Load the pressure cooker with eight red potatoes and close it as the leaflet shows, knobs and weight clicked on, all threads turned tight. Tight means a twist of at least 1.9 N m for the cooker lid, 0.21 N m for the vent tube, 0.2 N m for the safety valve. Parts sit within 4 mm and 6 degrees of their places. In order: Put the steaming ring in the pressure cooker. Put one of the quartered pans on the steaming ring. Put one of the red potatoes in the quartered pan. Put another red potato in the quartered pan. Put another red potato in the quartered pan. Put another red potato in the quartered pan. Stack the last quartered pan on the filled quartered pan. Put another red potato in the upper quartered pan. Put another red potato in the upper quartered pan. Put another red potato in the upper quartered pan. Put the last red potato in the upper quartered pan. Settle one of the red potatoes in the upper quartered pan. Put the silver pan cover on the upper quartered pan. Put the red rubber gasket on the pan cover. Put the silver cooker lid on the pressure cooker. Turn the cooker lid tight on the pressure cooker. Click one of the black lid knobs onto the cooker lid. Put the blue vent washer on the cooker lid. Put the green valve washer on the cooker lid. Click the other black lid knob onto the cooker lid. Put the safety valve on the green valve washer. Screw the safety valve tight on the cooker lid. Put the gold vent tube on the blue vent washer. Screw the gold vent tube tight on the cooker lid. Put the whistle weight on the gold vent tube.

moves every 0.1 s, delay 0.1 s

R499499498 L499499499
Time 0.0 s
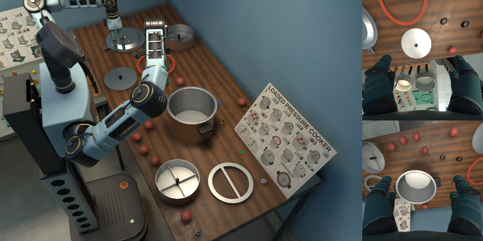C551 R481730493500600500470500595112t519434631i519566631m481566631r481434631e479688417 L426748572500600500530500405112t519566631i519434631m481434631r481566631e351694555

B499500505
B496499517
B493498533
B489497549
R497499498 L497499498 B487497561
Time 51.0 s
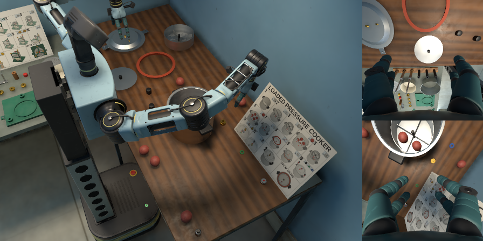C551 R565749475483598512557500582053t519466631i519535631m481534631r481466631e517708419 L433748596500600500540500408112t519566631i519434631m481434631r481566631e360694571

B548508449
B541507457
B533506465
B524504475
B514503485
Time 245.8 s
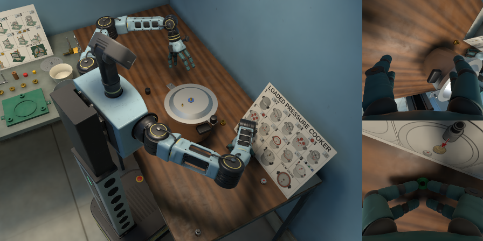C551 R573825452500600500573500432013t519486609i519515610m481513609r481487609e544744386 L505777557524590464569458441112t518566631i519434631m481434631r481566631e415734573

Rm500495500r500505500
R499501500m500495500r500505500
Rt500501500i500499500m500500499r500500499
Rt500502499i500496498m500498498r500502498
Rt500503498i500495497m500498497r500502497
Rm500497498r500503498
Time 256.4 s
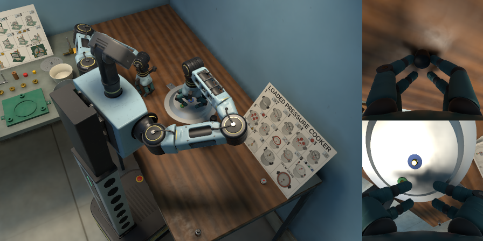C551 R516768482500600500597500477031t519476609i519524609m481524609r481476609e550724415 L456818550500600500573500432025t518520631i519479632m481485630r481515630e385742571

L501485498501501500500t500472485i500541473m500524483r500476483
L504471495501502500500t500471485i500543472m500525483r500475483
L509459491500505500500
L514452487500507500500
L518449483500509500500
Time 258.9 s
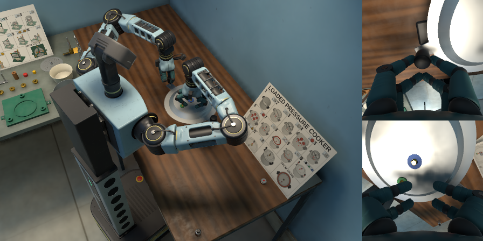C551 R516768482500600500597500477031t519476609i519524609m481524609r481476609e550724415 L488766521499600500529501404023t518519631i519480631m481494626r481506626e428720568

L499514498
L499513499e501501500
L499512500501500500500e500500500
L498509500e500501500
hold
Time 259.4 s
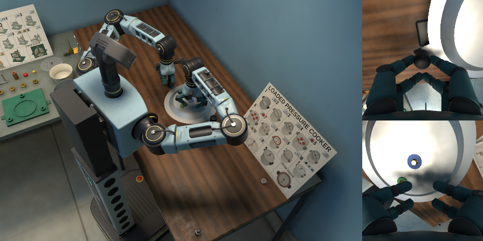C551 R516768482500600500597500477031t519476609i519524609m481524609r481476609e550724415 L487771521498600503529504404023t518519631i519480631m481494626r481506626e430721567

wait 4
R499500499
hold
hold
L499501500
L499502500
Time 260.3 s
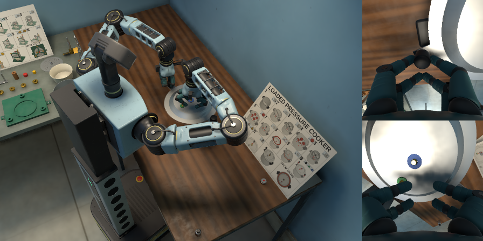C551 R516768482500600500597500477031t519476609i519524609m481524609r481476609e550724415 L487773521498600504529504404023t518519631i519480631m481494626r481506626e430721567

L499504500
L499504499
L499506499t500483494i500528487m500510495r500489495
L499507500t500480493i500532484m500514492r500485492
L499508500t500478491i500536480m500518489r500482489
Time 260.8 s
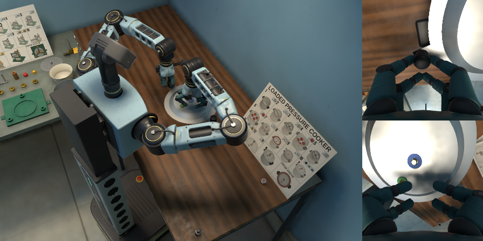C551 R516768482500600500597500477031t519476609i519524609m481524609r481476609e550724415 L487773521499600504529504404023t518519630i519479631m481494626r481506626e429722568

L498509500t500475489i500539477m500521486r500479486
L498509500t500472487i500542474m500525483r500476483
L498510500t500472486i500543471m500526481r500475481
L499500500500500500500t500471485i500543473
L499499500500500501500m500525482
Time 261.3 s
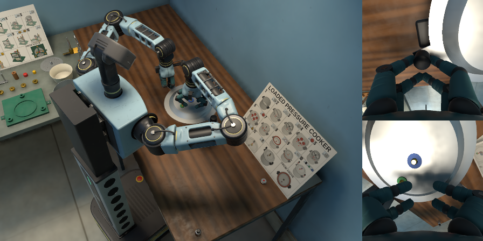C551 R516768482500600500597500477031t519476609i519524609m481524609r481476609e550724415 L487774521500600504529504404022t518518630i519480630m481495626r481505626e429722568

hold
hold
hold
hold
R508497492 L498500500499500501500t500479491i500533484m500519488r500481488
R519494483499501500500 L498499500t500494498i500510497m500506497r500494497
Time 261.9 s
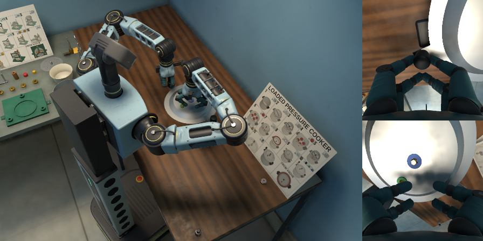C551 R516768482500600500597500477031t519476609i519524609m481524609r481476609e550724415 L487774521499600504528504404022t518518630i519480631m481495626r481505626e429722568

R534494470498502501500 Lt500501500i500499500m500499500r500501500
R544496460497503501500 L499499499t500503500i500497500m500497500r500503500
R552499453496503501500 Lt500505500i500495500m500494501r500506501
R557501449496504501500 L499497499t500508500i500491500m500485503r500515503
R560502447495504501500 L499484500m500484504r500516504
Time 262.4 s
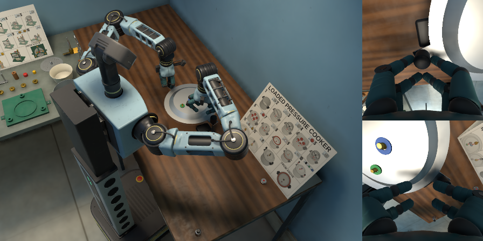C551 R530767471498600498597501474031t519476609i519524609m481524609r481476609e549728399 L487773521498600503528504404029t518522630i519477631m481492627r481508627e429722568

R561504447495504501500 L497471503t500503501i500498500m500486503r500514503
R560510447495504500500 L487469514m500491502r500509502
R558516448495503500500 L475476529
R555523450495503500500 L462488545499500500500m500497501r500503501
R551527454495503500500 L452498556r500502500
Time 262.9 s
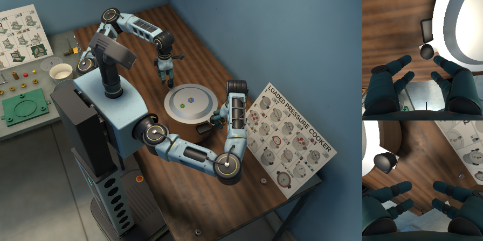C551 R555770449496600493595502469031t519476609i519524609m481524609r481476609e542734381 L484765524498600503528503404040t518528631i519472631m481475631r481525631e425720569

R542526462 L447507562499500500500e422519509
R532521471497502499500 L446512563499500500500m500499500
R519513482 L447514562499500500500
L449514560499500500500
L456513550
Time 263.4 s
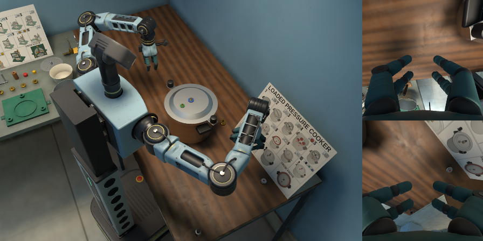C551 R571779434494599489594502465031t519476609i519524609m481524609r481476609e538737374 L465766549500600501528501404039t518528631i519472631m481473631r481527631e394728572

L466510539
L479506523
hold
L496501503
hold
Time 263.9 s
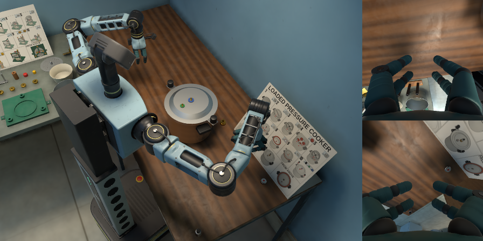C551 R572779433495599488594501465031t519476609i519524609m481524609r481476609e537737374 L452770564500600500528500404039t518528631i519472631m481473631r481527631e378733568

L499500500500500500500
hold
L499500499
L499500499
Rt500499501r500500501
Rt500495507i500505507m500505507r500495507
Rt500483518i500518518m500518518r500482518
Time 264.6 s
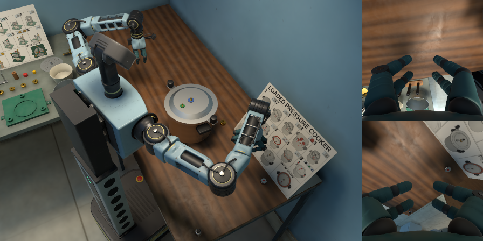C551 R572779433495599488594501465031t519476609i519524609m481524609r481476609e538737374 L452770564500600500528500404039t518528631i519472631m481473631r481527631e378733568

Rt500470520i500533521m500533521r500467521
Rt500466515i500533516m500533516r500467516
Rt500477506i500527506m500527506r500473506
Rt500489501
Rt500495500m500507500
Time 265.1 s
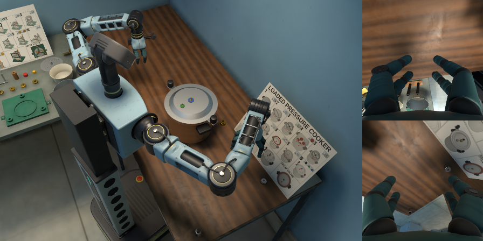C551 R572779433495599488594501465104t519439632i519559631m481559631r481441631e537737374 L452770564500600500528500404039t518528631i519472631m481473631r481527631e378733568

Rt500497499
R501501498t500505499i500493500m500493500r500507500 L499499500
R508509492499501500500t500512499i500487500m500488500r500513500 L499495500
R518520484t500512500i500488500m500489500r500512500 L499491499
R530533474498502500500t500512500i500488500m500489500r500512500
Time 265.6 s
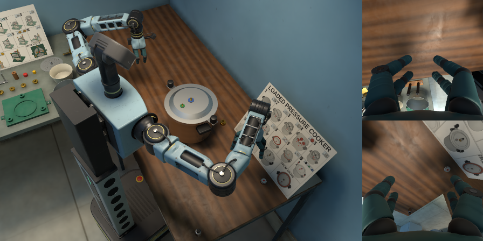C551 R574781432495599488594501465098t519443631i519557631m481558631r481442631e537737374 L452769564500600500528500404039t518528631i519472631m481473631r481527631e378733568

R538543466498502500500t500513500i500488500m500489500r500512500 L500495499
R543548462497503500500t500512500i500488500m500489500r500512500
R542550463497502500500t500512500i500488500m500489500r500512500
R534544469497502499500t500512500i500488500m500489500r500512500e506503507
R524537477t500512500i500488500m500489500r500512500
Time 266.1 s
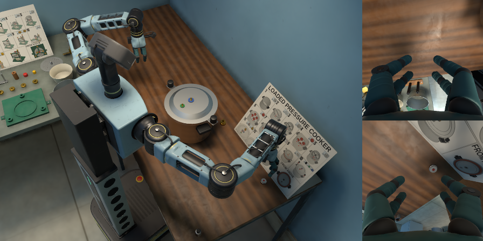C551 R589799419492599485592501462064t519461631i519541631m481543631r481459631e538740374 L452768564500600500528500404039t518528631i519472631m481473631r481527631e379733568

R513522487t500512500i500488500m500489500r500512500
R505511494t500505500i500489500m500488500r500511500
R501503498t500505500i500495500m500490500r500505500
Ri500496500m500494500r500504500
Ri500496499m500497499r500504499
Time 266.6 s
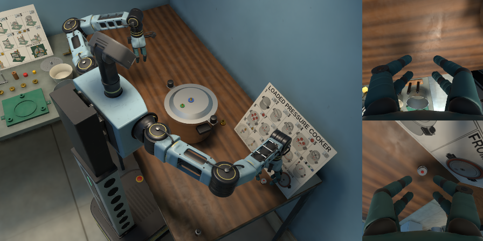C551 R594807414493598483592500461037t519474631i519527631m481528632r481473631e539740376 L452768564500600500528500404039t518528631i519472631m481473631r481527631e379732568

R499499500500500500500t500507498i500488497m500489497r500512497
Rt500501500i500499500m500499500r500501500
R499500500t500499500
R499509499
R499523497m500502500
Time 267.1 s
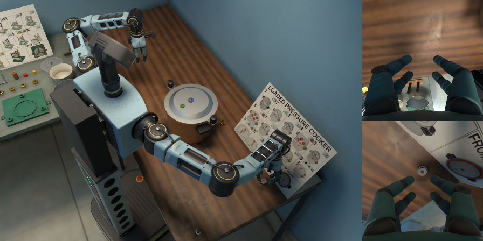C551 R594807414493598483592500461031t519476631i519523631m481524631r481477631e539740376 L452768564500600500528500404039t518528631i519472631m481473631r481527631e379732568

R498532496
R497533495
R498525496
R498513497
hold
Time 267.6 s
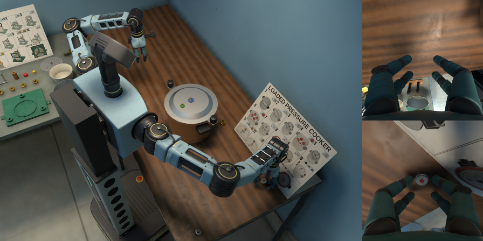C551 R594818413493598483592500461033t519475631i519525631m481525631r481475631e540742377 L453768564500600500528500404039t518528631i519472631m481473631r481527631e379732568

hold
R499501499
hold
Rt500505500i500494500m500494500r500506500
Rt500505499i500493498m500493498r500508498
Rt500516495i500475491m500476491r500525491
Rt500526489i500461479m500463480r500538479
